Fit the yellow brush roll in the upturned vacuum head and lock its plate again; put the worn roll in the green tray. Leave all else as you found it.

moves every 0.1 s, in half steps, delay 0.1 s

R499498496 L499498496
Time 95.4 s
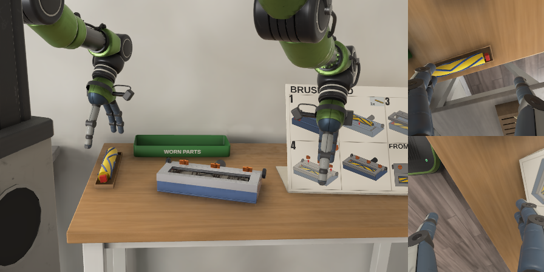C517 R569583477500600500531500595126t500425646i512574647m488574647e532498424 L435583526500600500469500405126t500575645i512426647m488426647e415497466

R497492497e503488508 L499492496e503486508
R497478497e503474508 L499478496e503472508
R497460497e502456506 L499460496e502456506
R497448497e503442508 L499446496e503442508
R499446496e505440507 L497446497e503438508
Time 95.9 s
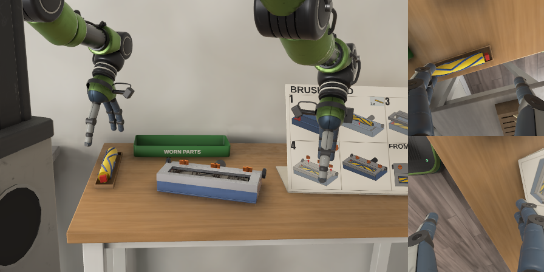C517 R569581478500600500531500595126t500425646i512574647m488574647e532496424 L435581526500600500469500405126t500575645i512426647m488426647e415495466

R499458496e505450507 L497458497e503450508
Re505468507 Le503468508
hold
hold
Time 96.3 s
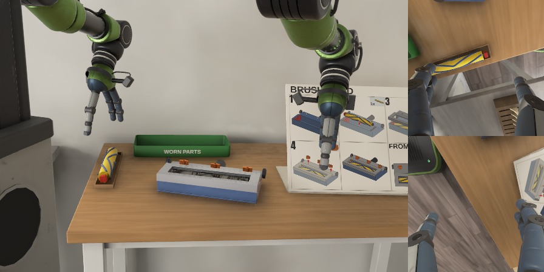C517 R569574477500600500531500595126t500425646i512574647m488574647e533489424 L435574526500600500469500405126t500575645i512426647m488426647e415488466

hold
L499496496
hold
hold
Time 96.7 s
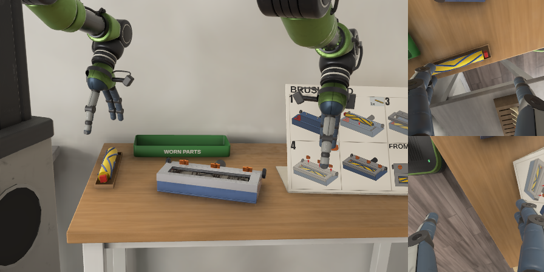C517 R569574478500600500531501595126t500425646i512574647m488574647e533489424 L435574527500600500469500405126t500575645i512426647m488426647e415488466

R496504508507504495500t500508500i500492500m500492500 L504500505506496498500
R491512516514512493500t500512500i500488500m500488500 L508504512509488497500
R467524520520532491500t500511500i500489500m500489500 L517506513513472495500
R436532512522552490500t500510499i500490499m500490499 L523504505513452493500
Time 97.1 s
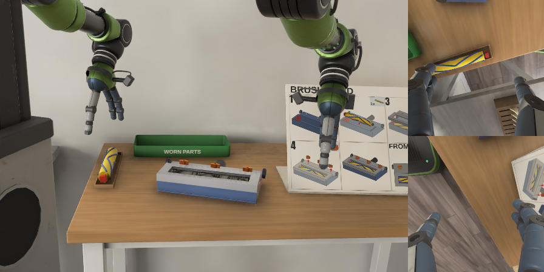C517 R569575479501600502533498594117t500432646i512566647m488566647e532490423 L436574527500600502470502405126t500575645i512426647m488426647e415488466

R397538492520574495500t500511500i500489500m500489500 L529500487507430495500
R368538469515588499500t500511500i500489500m500489500 L533496467501412496500
R352536447504590505500t500512500i500488500m500488500 L536492447490398497500
R347534434493586511500t500511500i500489500m500489500 L535490432487392498500
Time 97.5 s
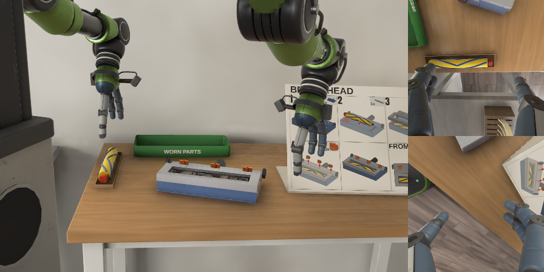C517 R557580480508599511561487578090t500446646i512553647m488553647e523500413 L440575527501600507501507400126t500575645i512426647m488426647e413492462

R354534437489580512500t500511500i500489500m500489500 L539492435487390498500
R367534450491574510500t500511500i500488500m500488500 L539494444490390497500
R392530466496562506500t500512500i500488500m500488500 L540496456495398498500
R419524476499548503500t500512500i500488500m500488500 L536498464497410497500
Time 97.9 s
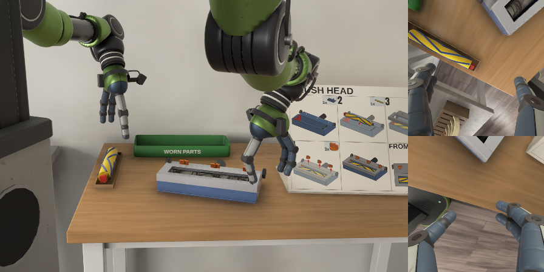C517 R535586471508600504589491545063t500459646i512539647m488539647e513509399 L446574518499600502555502416126t500575645i512426647m488426647e410500451

R450514484501532502500t500512500i500488500m500488500 L529498473499430496500
R473506490t500513500i500487500m500487500 L522498479499448498500
Rt500507500i500495500m500495500 L514498486499468498500
Rt500509497i500493498m500493498
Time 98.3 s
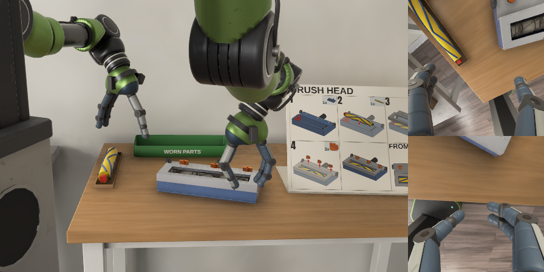C517 R525589468507600502597493525034t500474646i512525647m488525647e508511393 L451574514500600500584500446126t500575645i512426647m488426647e408506442

Rt500504500i500496500m500496500
Rt500508498i500494499m500494499
Rt500516494i500487496m500487496
Rt500502500i500498500m500498500
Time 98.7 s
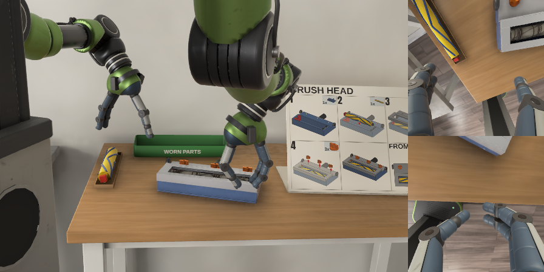C517 R524589468507600502597493524020t500482645i512519646m488519646e508512393 L452574513500600500588500452126t500575645i512426647m488426647e408506440

Rt500507497i500493498m500493498
Rt500491504i500505502m500505502
L497498497
R499498498i500505502m500505502
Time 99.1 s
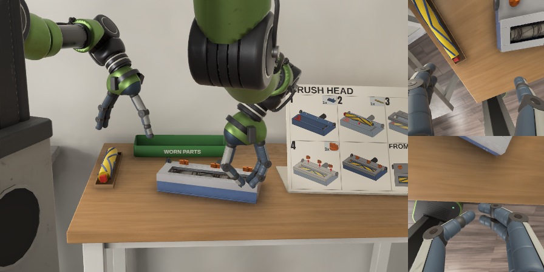C517 R524589468507600502597493524006t500489642i512512645m488512645e508512393 L452574513500600500588500452126t500575645i512426647m488426647e407506440

hold
L499498496
R499498496
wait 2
L499498498
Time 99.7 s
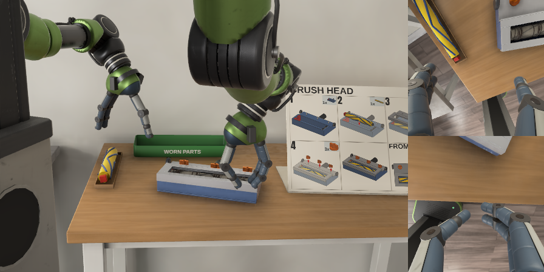C517 R524589468507600502597493524018t500482646i512517647m488517647e508512392 L451574513500600500588500452126t500575645i512426647m488426647e407507440

B500499502
B501494508
B503487517
B505480526
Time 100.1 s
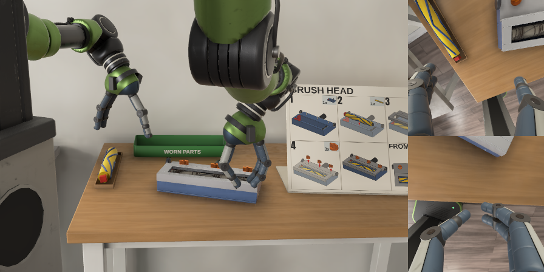C517 R524589469507600502596493526018t500482646i512517647m488517647e509512393 L450574513501600500588499453126t500575645i512426647m488426647e407507440

B507474535
B508468543
B510462552
B512456559
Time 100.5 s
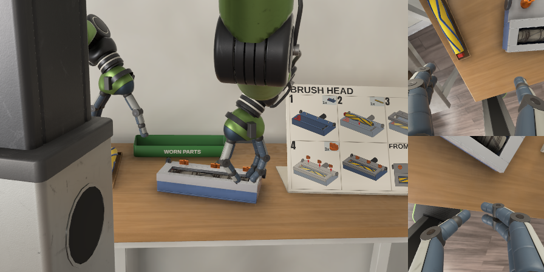C517 R524589477507600502593493536018t500482646i512517647m488517647e516512399 L447574512500600500593499463126t500575645i512426647m488426647e411506436

B513452566
B515448571
B516444576
B517441581
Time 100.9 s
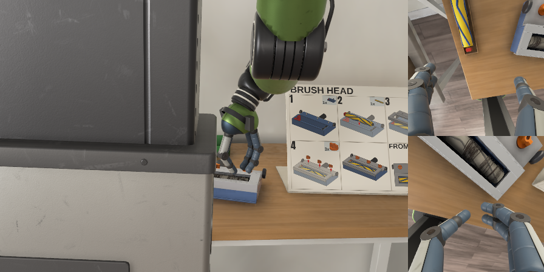C517 R523589490506600504585493553018t500482646i512517647m488517647e529512411 L440574510501600500598499481126t500575645i512426647m488426647e419506429

B518439584
B519437586
B519436587
B519437587
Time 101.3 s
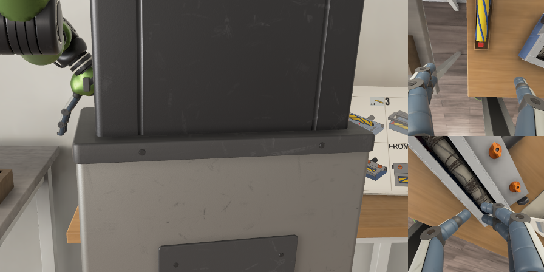C517 R517589507505600505570493571018t500482646i512517647m488517647e542512431 L432574506501600500600499505126t500575645i512426647m488426647e431506422

B519437586
B518438585
B517440582
B517444578
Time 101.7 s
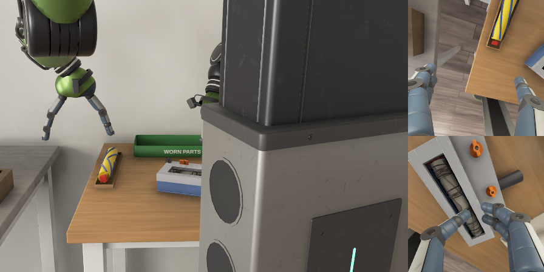C517 R507589522504600506550493586018t500482646i512517647m488517647e550512455 L425574501500600500596500530126t500575645i512426647m488426647e444506419

B516447573
B514451567
B512455561
B510461554
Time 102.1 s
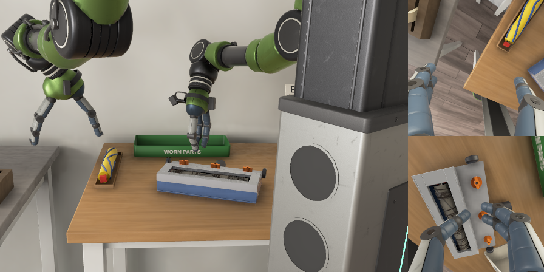C517 R497589532502600507532493595018t500482646i512517647m488517647e552512476 L420574495500600500588500548126t500575645i512426647m488426647e456506418

B509466546
B507473537
B505479528
B503486520
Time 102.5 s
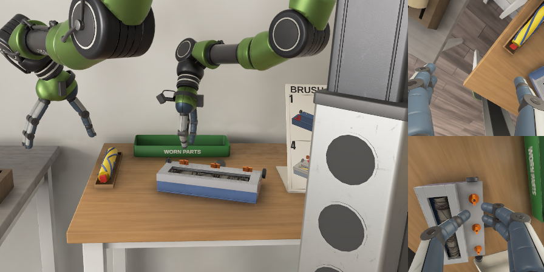C517 R489589537501600507520493598018t500482646i512517647m488517647e551512489 L418574491500600500581500559126t500575645i512426647m488426647e464507419

B502492511
hold
hold
hold
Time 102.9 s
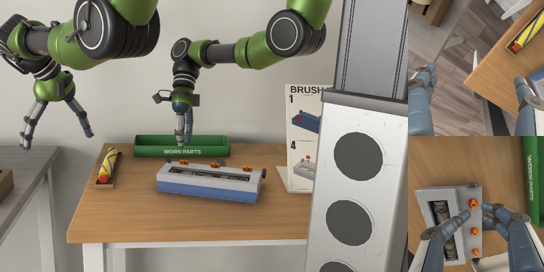C517 R487589538501600507517493598018t500482646i512517647m488517647e550512493 L417574490500600500579500561126t500575645i512426647m488426647e466507420

hold
hold
R502502499
R504516499500504500500
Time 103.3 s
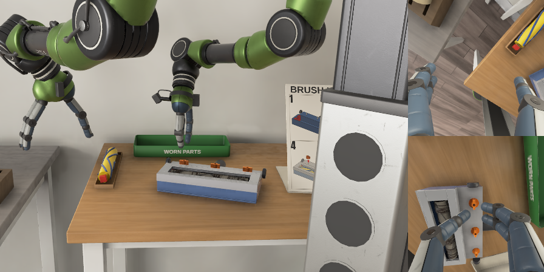C517 R487589538501600507517493598018t500482646i512517647m488517647e550512493 L417574489500600500579500561126t500575645i512426647m488426647e466507420

R507532495500506500500
R509546495500508500500
R509554495500508500500
R507550495500508500500
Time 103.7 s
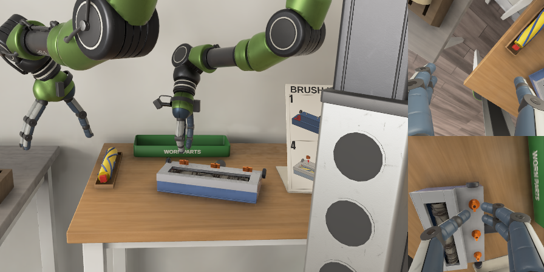C517 R488594538502600507520493598018t500482646i512517647m488517647e550512493 L417574489500600500579500561126t500575645i512426647m488426647e466507420

R506544498
R504536499
R502530499
R501520497
